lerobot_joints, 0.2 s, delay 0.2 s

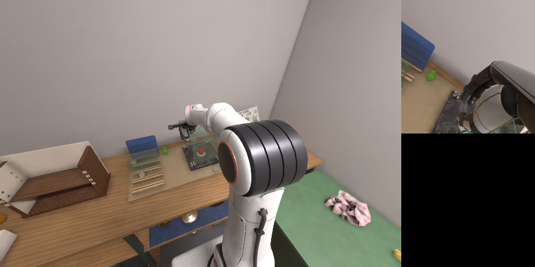R joints 4 5 109 -2 29 -15, 674 -18 268, 8 -1 -100, 100 -1 8, 24, tips 21 43 177, 34 89 178, 9 89 178, -14 57 93, -30 56 84. Torso joints 588. Base. Camera 23 126 791, 76 -28 -59, -35 -94 0
{"j1.pos": 4.5, "j2.pos": 5.0, "j3.pos": 108.7, "j4.pos": -2.3, "j5.pos": 28.9, "j6.pos": -15.0, "grip.pos": 18, "thumb_x.pos": 21.1, "thumb_y.pos": 43.5, "thumb_z.pos": 176.6, "index_x.pos": 33.7, "index_y.pos": 89.2, "index_z.pos": 177.9, "middle_x.pos": 9.2, "middle_y.pos": 88.8, "middle_z.pos": 178.0, "ring_x.pos": -14.0, "ring_y.pos": 57.3, "ring_z.pos": 93.1, "little_x.pos": -30.3, "little_y.pos": 55.8, "little_z.pos": 83.9, "t1.pos": 588.2, "forward.pos": 0.0, "left.pos": 0.0, "turn_left.pos": 0.0}

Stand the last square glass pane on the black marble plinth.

{"j1.pos": -6.6, "j2.pos": 8.5, "j3.pos": 104.0, "j4.pos": -17.8, "j5.pos": 31.2, "j6.pos": 6.1, "grip.pos": 18, "thumb_x.pos": 21.1, "thumb_y.pos": 43.6, "thumb_z.pos": 176.6, "index_x.pos": 33.7, "index_y.pos": 89.3, "index_z.pos": 177.9, "middle_x.pos": 9.2, "middle_y.pos": 88.8, "middle_z.pos": 177.8, "ring_x.pos": -14.1, "ring_y.pos": 57.4, "ring_z.pos": 93.3, "little_x.pos": -29.8, "little_y.pos": 55.8, "little_z.pos": 83.8, "t1.pos": 588.2, "forward.pos": 0.0, "left.pos": 0.0, "turn_left.pos": 0.0}
